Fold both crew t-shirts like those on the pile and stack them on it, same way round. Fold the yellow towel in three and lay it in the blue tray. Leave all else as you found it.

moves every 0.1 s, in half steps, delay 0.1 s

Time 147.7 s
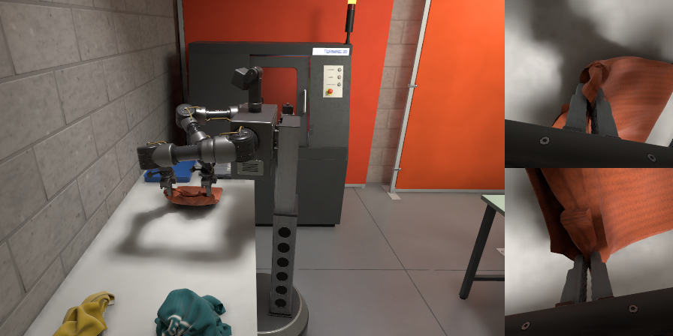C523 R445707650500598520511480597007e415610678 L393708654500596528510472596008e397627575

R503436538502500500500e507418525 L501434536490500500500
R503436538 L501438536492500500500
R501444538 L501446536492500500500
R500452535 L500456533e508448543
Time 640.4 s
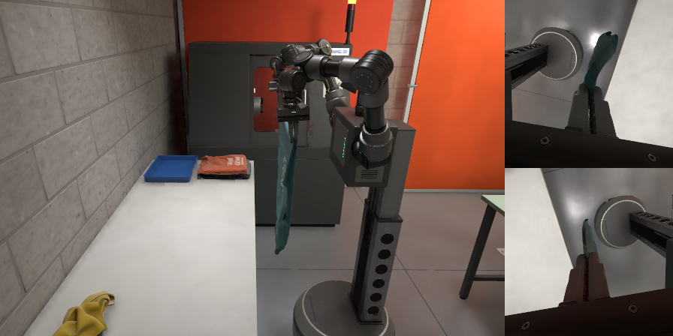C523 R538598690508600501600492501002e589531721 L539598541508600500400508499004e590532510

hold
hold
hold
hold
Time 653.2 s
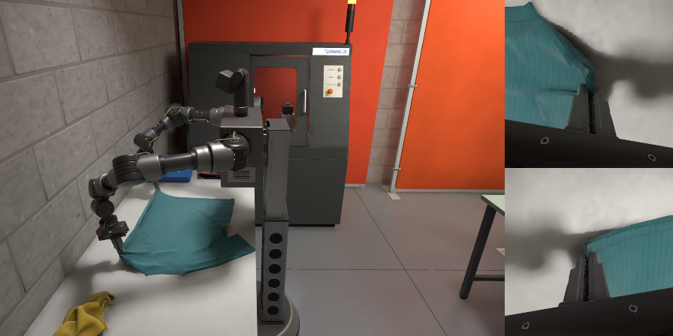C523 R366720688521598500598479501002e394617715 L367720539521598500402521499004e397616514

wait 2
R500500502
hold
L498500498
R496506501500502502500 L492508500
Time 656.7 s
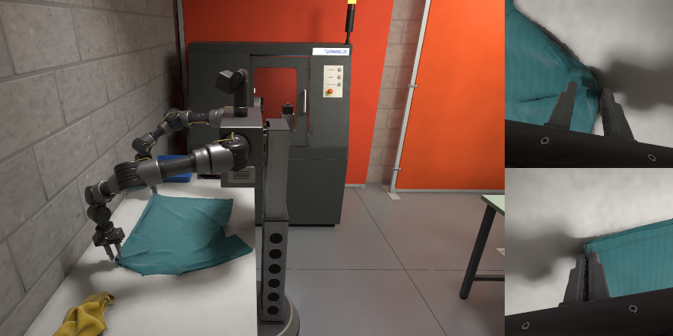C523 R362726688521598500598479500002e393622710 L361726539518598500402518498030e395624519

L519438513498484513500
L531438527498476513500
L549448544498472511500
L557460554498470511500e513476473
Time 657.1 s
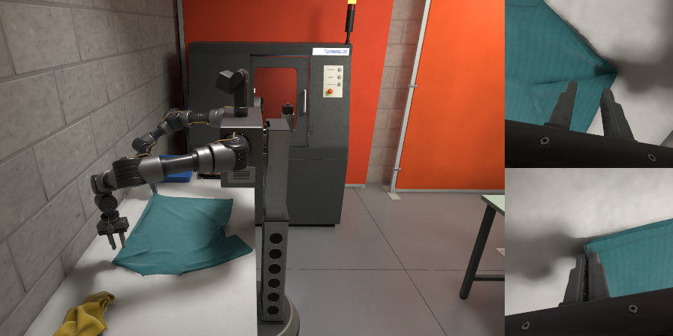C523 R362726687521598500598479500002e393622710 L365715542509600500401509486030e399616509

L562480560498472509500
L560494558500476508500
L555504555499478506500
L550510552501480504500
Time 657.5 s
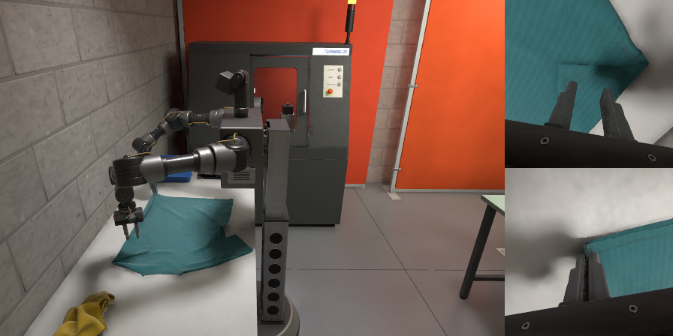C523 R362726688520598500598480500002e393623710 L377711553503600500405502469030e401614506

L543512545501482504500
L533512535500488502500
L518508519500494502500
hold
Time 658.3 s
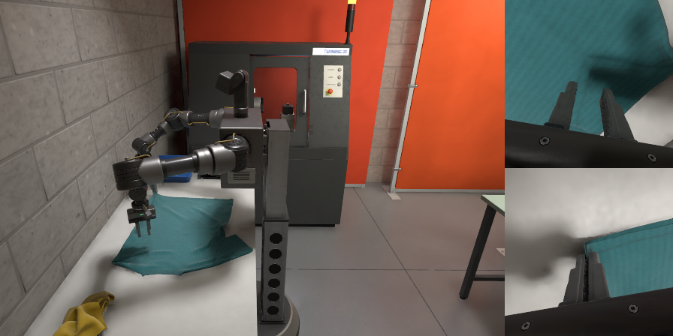C523 R362726687521598500598479500002e393623710 L384713561500600500409500459030e399617509

L497518507
L496532511500502500500
L494542511
L494550511500504500500
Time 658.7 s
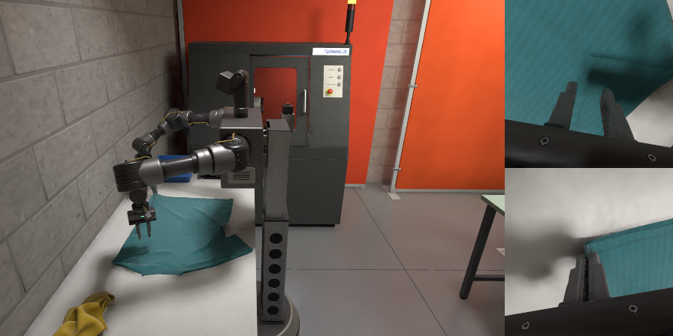C523 R362726688521598500598479500002e393623710 L384717563500600500408500460030e398620510

L496554509e494534523
L497554507
L497548505
L498540502
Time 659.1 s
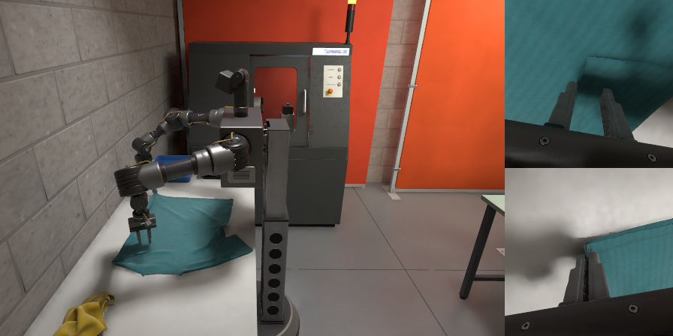C523 R362726688521598500598479500002e393622710 L383727564501600500408501461030e397626514

L498530502
L500518502
hold
hold
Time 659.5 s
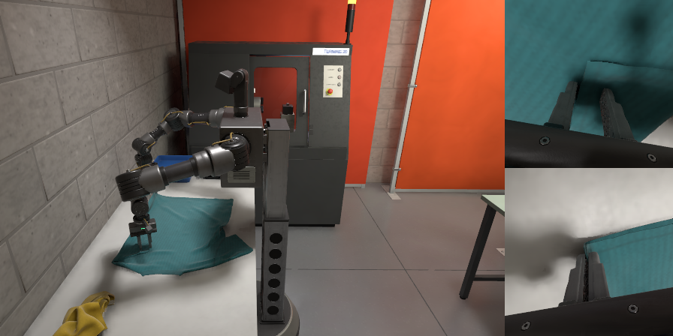C523 R362726688521598500598479500002e393622710 L383733565500600500408500461030e398631515

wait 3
L500502500
hold
hold
L500502500
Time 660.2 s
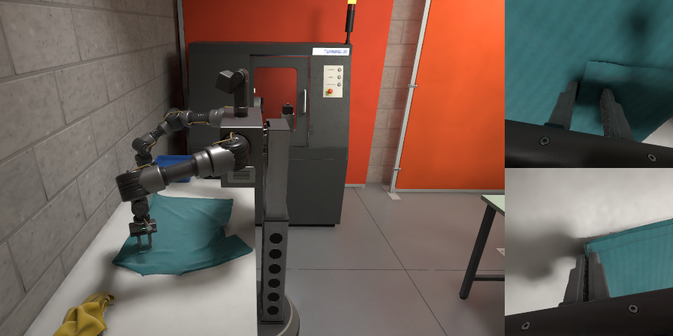C523 R362726688521598500598479500002e393622710 L383733565500600500408500461030e398631515

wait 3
L495500497500502500490
L491500496500502500490
L489500494500500500490
L489500496500498500490
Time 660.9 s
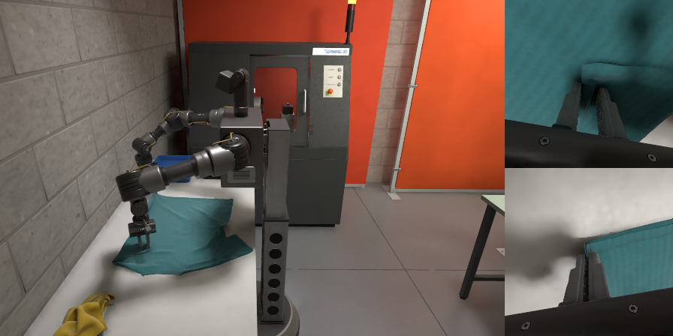C523 R362726688521598500598479500002e393622710 L381733564500600500408500462021e398631515

L491500498500500500490
L498500498500500500495
L500500500500500500495
L500500500500500500495
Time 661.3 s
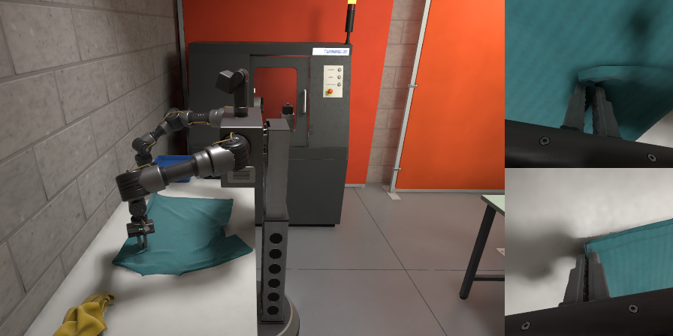C523 R362726688521598500598479500002e393622710 L380733564500600500408500461006e398631515

hold
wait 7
R504496499498500502500 L502492500
R506492499499500504500 L502482500
R510488500499500506500 L502468500
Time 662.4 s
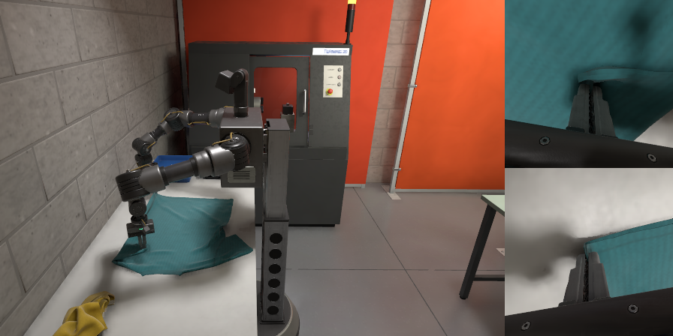C523 R362726687520598500598480500002e394622712 L380732564500600500408500462003e398630515

R512488500500500508500 L504460501
R514486499500500508500 L508452500498500502500
R514486499500500510500 L514452501499500504500e499462492
R514488499500500510500 L520456500499500506500
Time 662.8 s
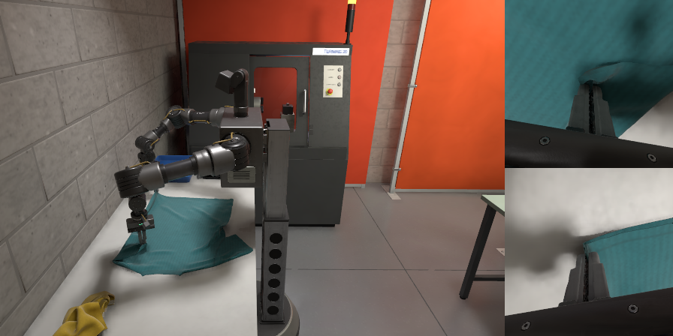C523 R364724687515599500599485500002e395620716 L381726564500600500408500462003e398626514

R514490499500500508500 L524462500499500506500
R510492500499500506500 L524470500
R508494500499500504500 L521478502501500504500
L513488502
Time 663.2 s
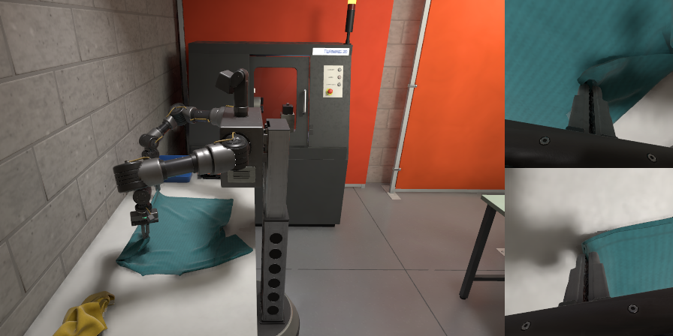C523 R367722687510600500600490501002e397618721 L385718564496600499408496462003e398621512

hold
hold
hold
hold
L502500500
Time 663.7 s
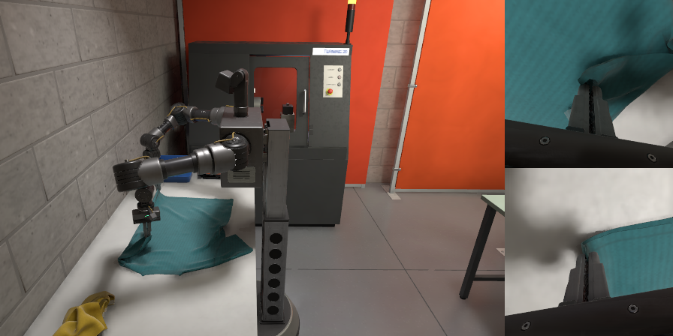C523 R367721687509600499600491501002e398618723 L387717564495600500408495462003e398620511

hold
hold
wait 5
B498500501
B488500501
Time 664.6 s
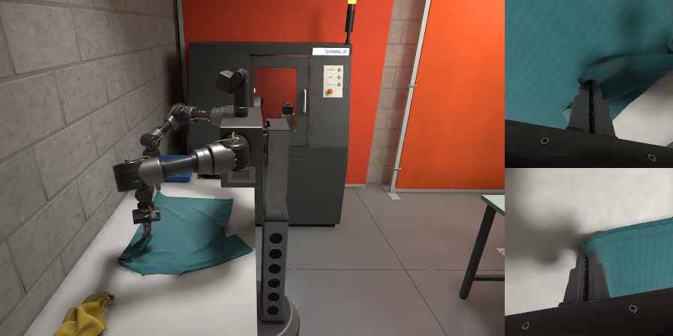C523 R367721687509600499600491501002e398618722 L387717564495600500408495462003e399620511

B472500500
R506496499500500502500 B458500499
R512492500 B452500500
B454500500
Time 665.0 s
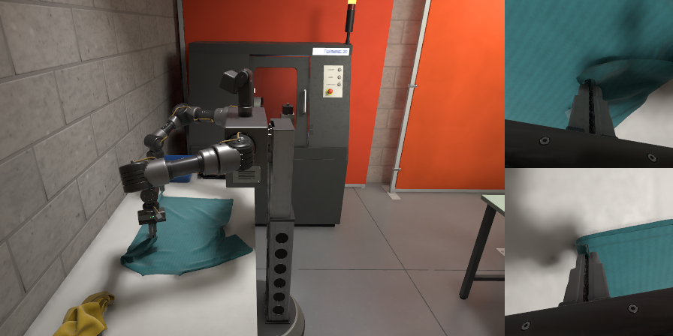C523 R375722687510600499600490501002e408618723 L395717564496600500408496461003e408620511

B464500500
B481500500
hold
hold
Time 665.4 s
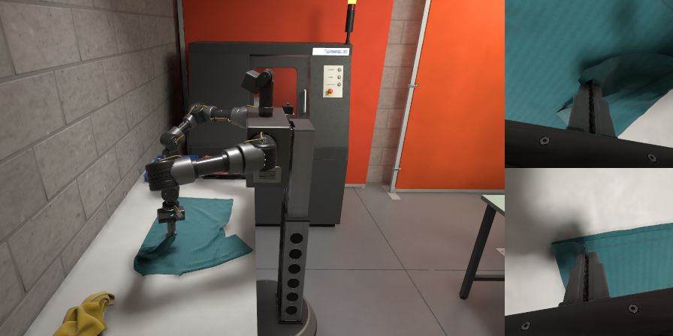C523 R393720688508600499600492501002e423618723 L413716564494600500408494461003e423620511

hold
hold
hold
hold
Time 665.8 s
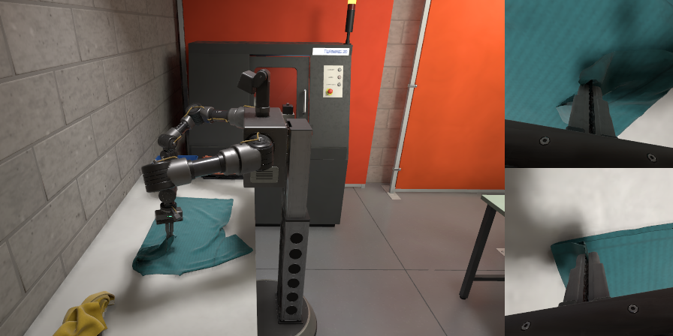C523 R391721687509600499600491501002e422618723 L412717564495600500408495461003e423620511

hold
hold
hold
hold
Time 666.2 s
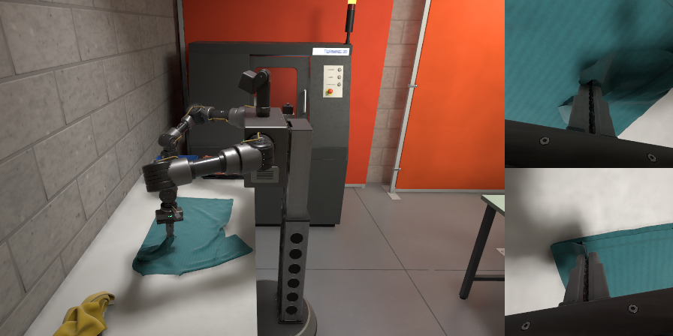C523 R391722687509600499600491501002e422618723 L411717564495600500408495461003e423620511

hold
hold
hold
hold
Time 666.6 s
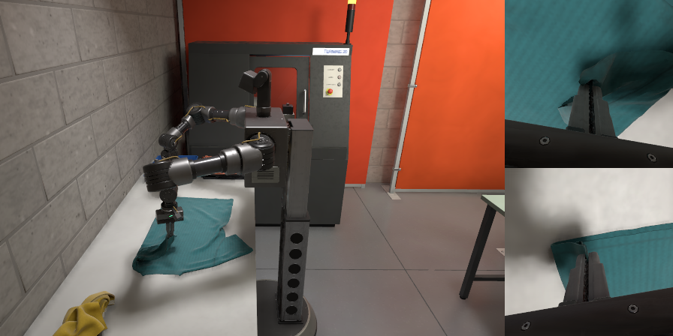C523 R392721687508600499600492501002e422618723 L412717564495600500408495461003e423620511

hold
hold
R502502500501500506500 L508502500501498504500
R504504501500500510500 L514506501500496508500
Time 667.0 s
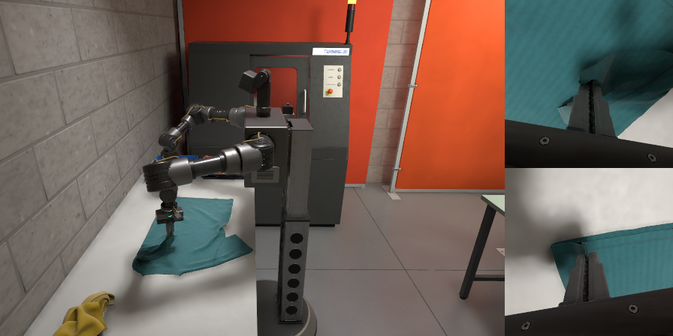C523 R392721687508600499600492501002e422618723 L412717564495600500408495461003e423620511

R510508500499500518500 L525510501501494514500
R513508502500500522500 L531514502502492520500
R514512501501500526500 L535520504502492522500
R514514501499500529500 L535524504502490522500
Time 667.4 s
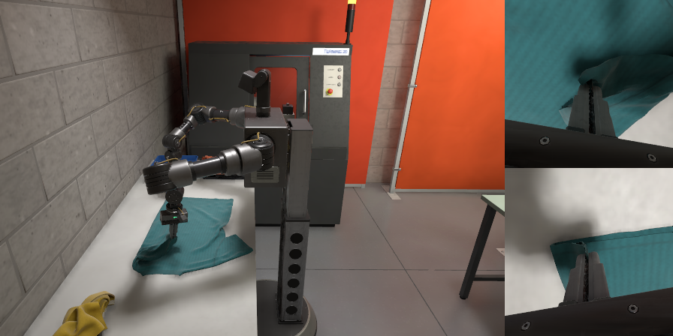C523 R393723688499600500600501501002e425618727 L415718565486599500410488458003e423622510

R514518501500500531500 L533528504502490522500
R513520504500500531500 L531532504502490522500
R513522502500500531500 L527532505502494520500
R510520500499500529500 L521530502501494516500
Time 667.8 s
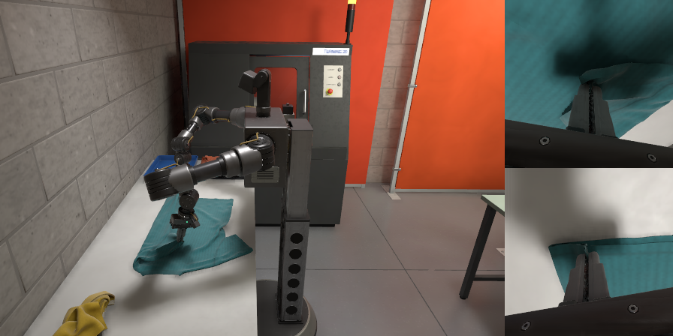C523 R396726688480598500598520501002e429622734 L422724565472596500416476452003e423629513

R508518500498500523500 L514524501500496512500
R504512499499500516500 L511518502502498510500
R502508500500500510500 L506512501
L502506502500500502500
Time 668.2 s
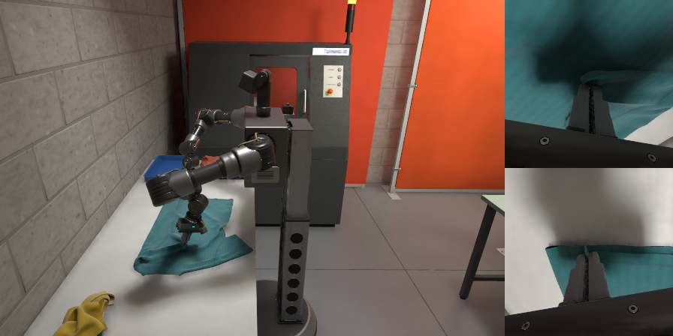C523 R397729688465594499594535501002e433627738 L425728566464593500420468450003e423636517

hold
hold
hold
hold
hold
